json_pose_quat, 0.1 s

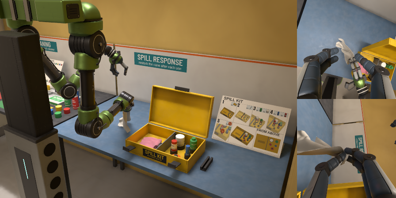R 554 -55 1085, 81 58 -7, 6 4 100, 0, tips 0 -6 145, 12 3 146, -12 4 147. L 585 11 1244, 38 0 -92, 23 -97 9, 39, tips 0 29 146, 12 -27 147, -12 -27 147. Base. Camera -726 -1048 1736, 78 50 -38, 54 -84 -1
{"right": {"position": [0.554, -0.055, 1.085], "rotation": [0.310, 0.334, 0.651, 0.608], "gripper": 0.000, "thumb": [0.000, -0.006, 0.145], "index": [0.012, 0.003, 0.146], "middle": [-0.012, 0.004, 0.147]}, "left": {"position": [0.585, 0.011, 1.244], "rotation": [0.024, 0.973, 0.121, 0.193], "gripper": 0.039, "thumb": [0.000, 0.029, 0.146], "index": [0.012, -0.027, 0.147], "middle": [-0.012, -0.027, 0.147]}, "base": [0.000, 0.000, 0.000]}

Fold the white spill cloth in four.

{"right": {"position": [0.555, -0.055, 1.088], "rotation": [0.311, 0.335, 0.650, 0.607], "thumb": [0.000, 0.015, 0.133], "index": [0.012, -0.012, 0.138], "middle": [-0.012, -0.015, 0.138]}, "left": {"position": [0.582, 0.018, 1.243], "rotation": [0.025, 0.973, 0.114, 0.200], "gripper": 0.041, "thumb": [0.000, 0.029, 0.145], "index": [0.012, -0.028, 0.146], "middle": [-0.012, -0.028, 0.146]}}
